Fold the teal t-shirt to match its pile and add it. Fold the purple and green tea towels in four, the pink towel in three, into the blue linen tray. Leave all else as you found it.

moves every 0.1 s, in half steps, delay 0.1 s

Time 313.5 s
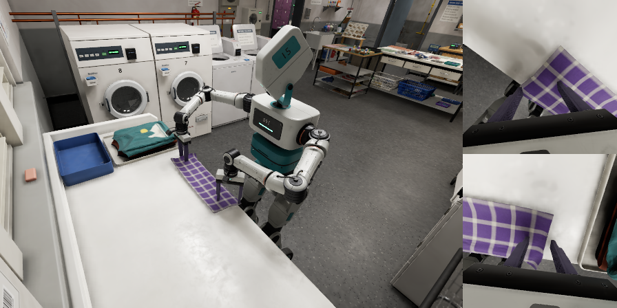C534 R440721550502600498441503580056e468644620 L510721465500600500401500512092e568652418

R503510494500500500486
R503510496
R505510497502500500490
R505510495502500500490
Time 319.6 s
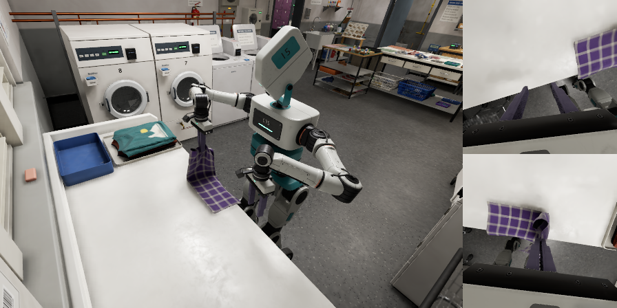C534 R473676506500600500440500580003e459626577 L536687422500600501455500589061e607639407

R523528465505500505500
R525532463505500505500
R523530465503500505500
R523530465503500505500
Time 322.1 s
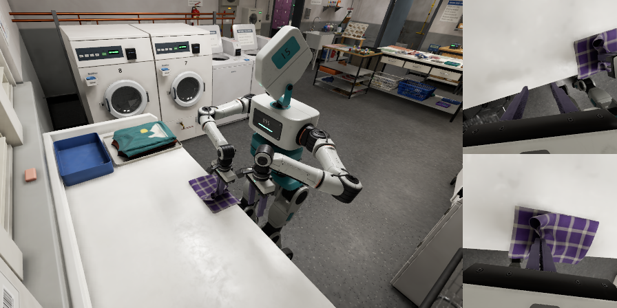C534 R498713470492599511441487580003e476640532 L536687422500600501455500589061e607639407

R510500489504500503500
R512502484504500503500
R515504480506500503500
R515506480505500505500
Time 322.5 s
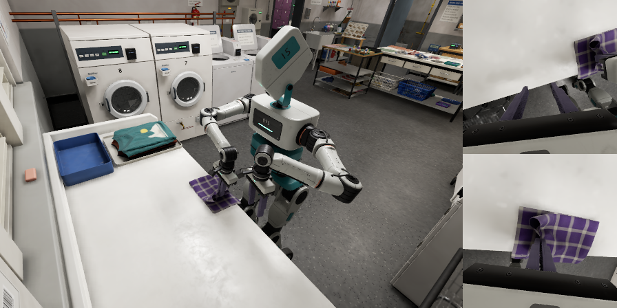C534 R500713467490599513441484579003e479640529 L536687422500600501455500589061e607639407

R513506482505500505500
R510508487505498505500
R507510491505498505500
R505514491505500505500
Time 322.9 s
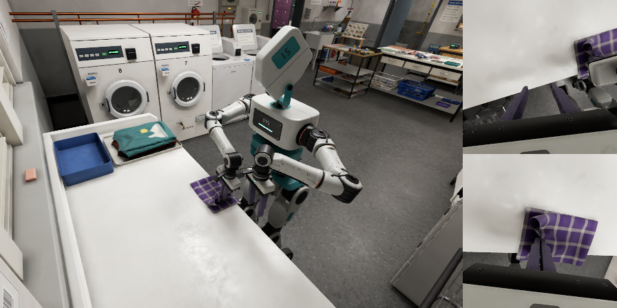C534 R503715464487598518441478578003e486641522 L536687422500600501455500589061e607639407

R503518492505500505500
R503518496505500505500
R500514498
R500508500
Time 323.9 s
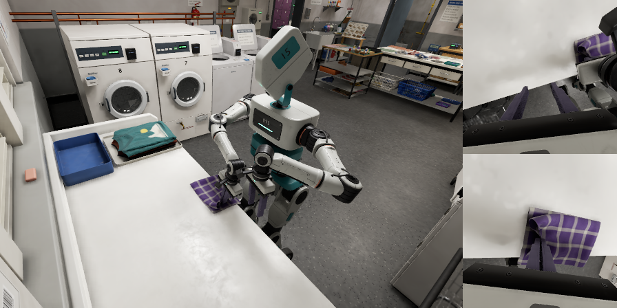C534 R504719462484596522442473577003e491643518 L536687422500600501455500589061e607639407

R505498493491500493519
R505496493489500490500
R507498491489500490530
R507498491489500492500
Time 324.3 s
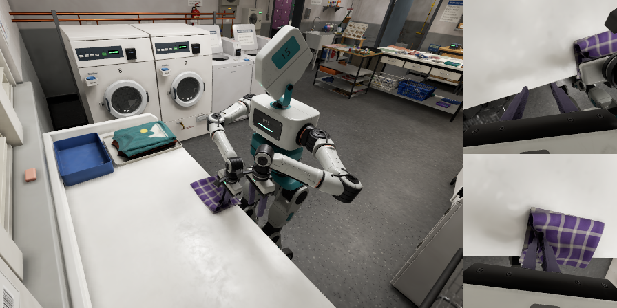C534 R504718461488598517441479578022e488643520 L536687422500600501455500589061e607639407

R508498489491500493511
R508498489491502493500
R507500491491500493511
R507500491491500493500
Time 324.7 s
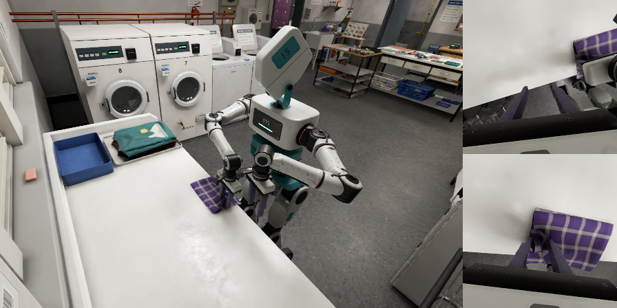C534 R506718459493599510441487580044e485644523 L536687422500600501455500589061e607639407

R508500489491500493500
R505500493
hold
hold
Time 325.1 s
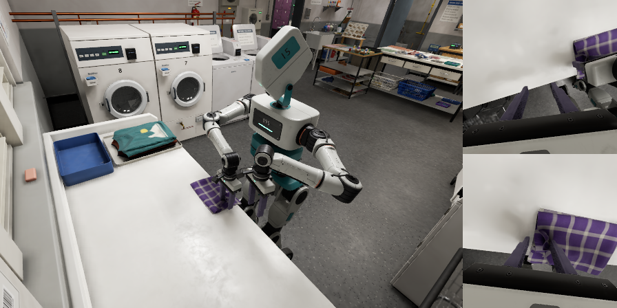C534 R507718457498600503440496580055e483644525 L536687422500600501455500589061e607639407

hold
R507492493496500497500
R512482488494500497500
R507466493493500495500
R502452502493500495500
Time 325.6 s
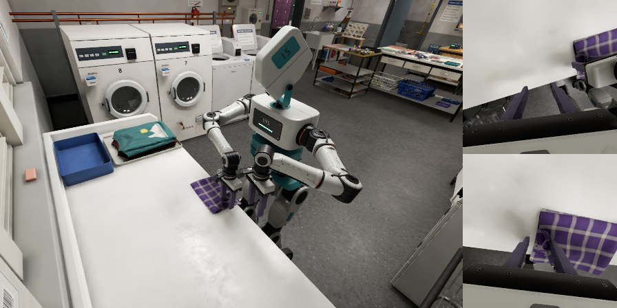C534 R509716456499600501440498580055e483644525 L536687422500600501455500589061e607639407

R494444511494500497500
R492446517496500497500
R489454521496498497500
R488464525496496499500
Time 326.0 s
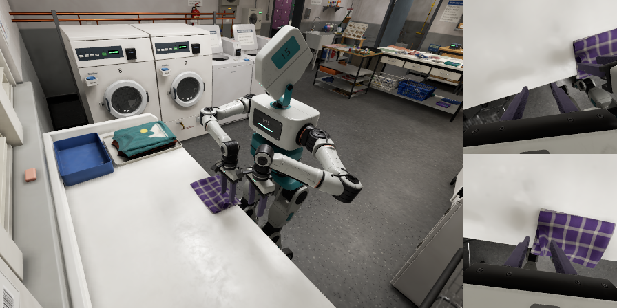C534 R508705458502600497440504580055e478639529 L536687422500600501455499589061e607639407

R486470530496492501500
R483474534496490501500
R478478541495488503500
R475482547495488503500
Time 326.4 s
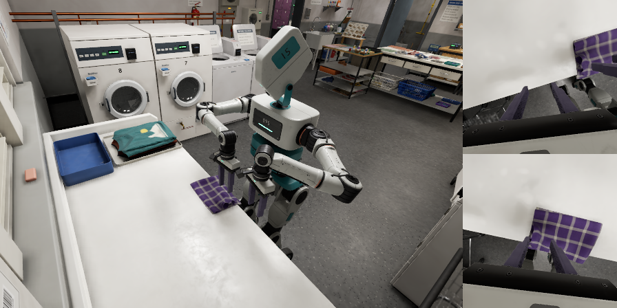C534 R505698464501600493436507577055e472635537 L536687422500600501455499589061e607639407

R475486551495488503500
R474490553497490504500
R475494547497492504500
R481496536498494502500
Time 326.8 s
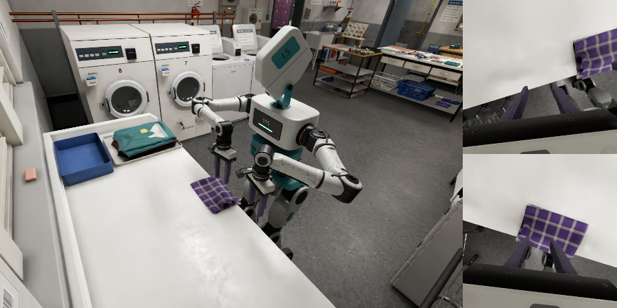C534 R499694475499599489430507571055e465634549 L536687422500600501455499589061e607639407

R491498519
R497500506502498500500
hold
hold
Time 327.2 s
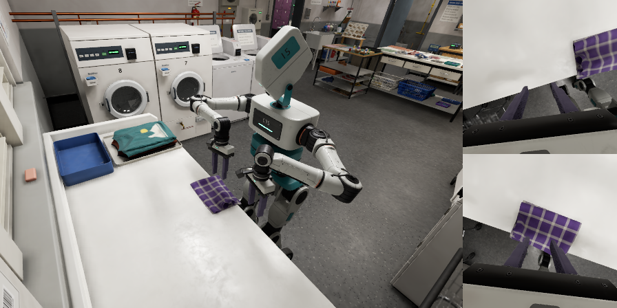C534 R497694480498599487427508568055e463634554 L536687422500600501455499589061e607639407

B499500500
B491500500
B477500500
B462500500
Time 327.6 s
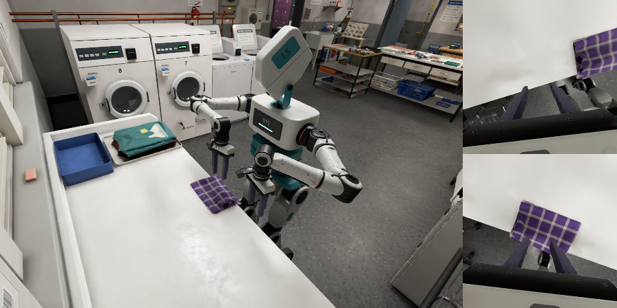C534 R497694480499599488427507568055e464634555 L537687422500600501455500589061e608639408

B451500500
B445500500
B446500500
B452500500
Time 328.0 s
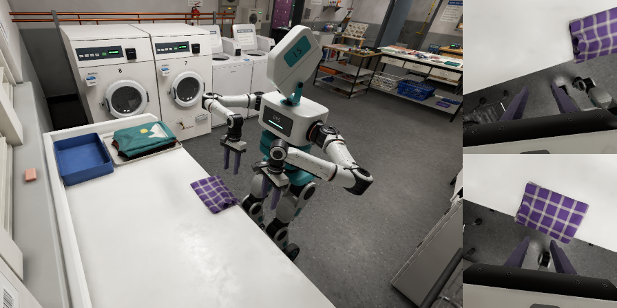C534 R511694490498599488427507568055e480634566 L551687432500600501455500589061e624639419

B463500500
L498502498500500500500 B478500500
hold
hold
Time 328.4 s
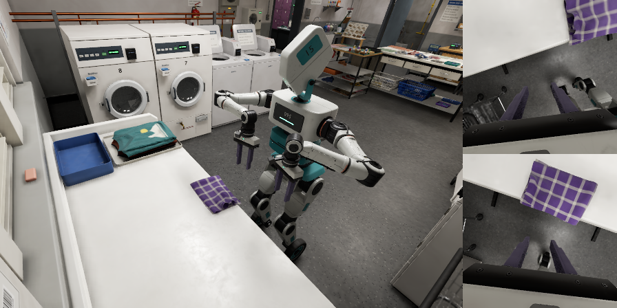C534 R528694502498599488427507568055e494634576 L567687444500600500455500589061e638639429

hold
hold
L502498502
hold
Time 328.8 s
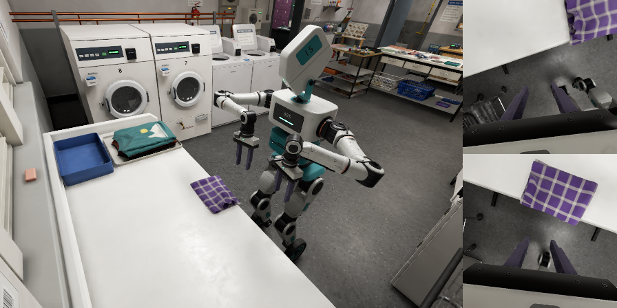C534 R527694501498599488427507568055e493634576 L566687443500600501455500589061e638639429

hold
hold
R493500505499494504500 L493502507497506504500
R486502512497488508504 L484504514495514505503
R477504519494480513500 L475506521491522509500
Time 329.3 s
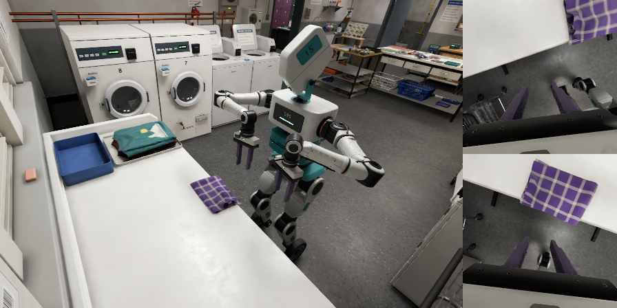C534 R527694502497599488426506567055e493634576 L566687444499600500457500590061e638639429

R473506522494474515507 L466508526488526512504
R471508522494472517500 L466512530488528514500
R471508520494472517503 L466514528490530515500
R471510518494472517500 L466514528490530515500
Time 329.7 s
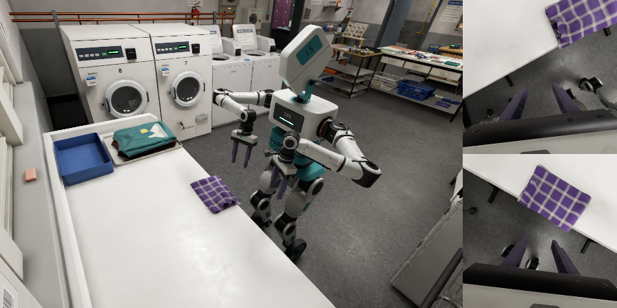C534 R522695506490598483416501555062e491634584 L560688449492599494471504596065e635640429

R473512518494472517503 L464516525488530514505
R473512516493472519500 L464516525488530512500
R474512515493472519503 L466516524488528512500
R474514511494472517500 L466518524488528514500
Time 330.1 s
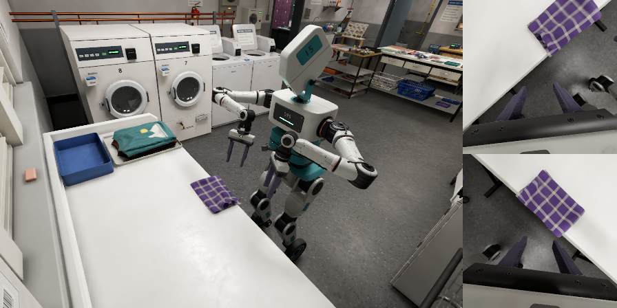C534 R515698510481594473406490533068e489635592 L552692455478597488496512599070e632642429

R477516509494474517503 L467520522488530514504
R477516505494474517500 L467520522490530515500
R478514501496472518500 L467520520490528515500
R480514499495472520500 L469520520486528512500
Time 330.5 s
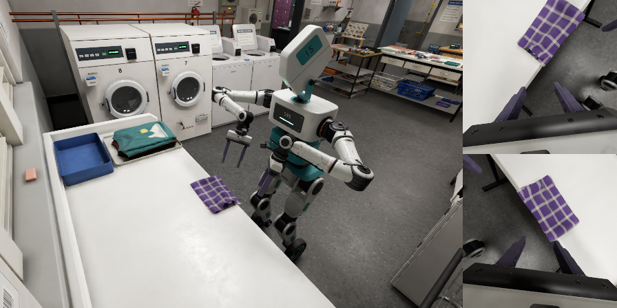C534 R509701512474590464403478514074e488637601 L544696460465593485516521596074e630645429

R482518498497474520504 L469522520482528512503
R480520495499476522500 L467524518480526511500
R480520495499476522500 L468526516481524509500
R481520493499476522500e501504508 L468526516479524509500e479512503
